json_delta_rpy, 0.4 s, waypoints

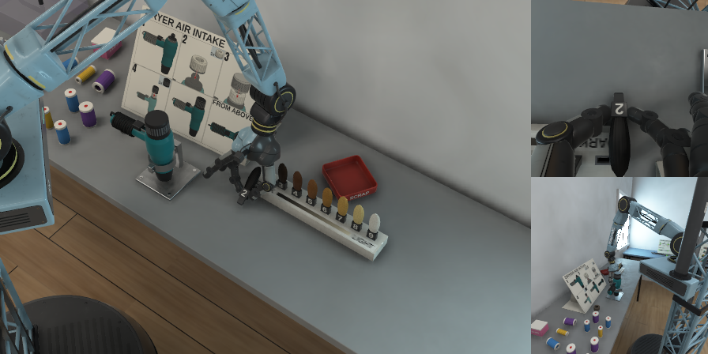R 606 110 46, -28 -19 -94, -63 78 3, 19, tips 0 -23 175, 30 104 172, 0 20 178, -30 100 174. Base. Camera 342 -1031 1456, 17 63 -76, 97 -25 1

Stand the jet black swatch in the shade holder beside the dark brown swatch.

{"arm": {"position": {"x": 5.4, "y": -0.7, "z": 30.4}, "rotation": {"roll": 13.2, "pitch": -20.5, "yaw": -2.0}, "grip": 0.04, "thumb": {"thumb_x": 0.0, "thumb_y": 4.9, "thumb_z": -1.5}, "index": {"index_x": 0.0, "index_y": -0.7, "index_z": 0.3}, "middle": {"middle_x": 0.0, "middle_y": -7.4, "middle_z": -2.5}, "ring": {"ring_x": 0.0, "ring_y": 0.4, "ring_z": -0.2}}, "base": {"forward": 0.2, "left": 0.0, "turn_left": 0.0}}
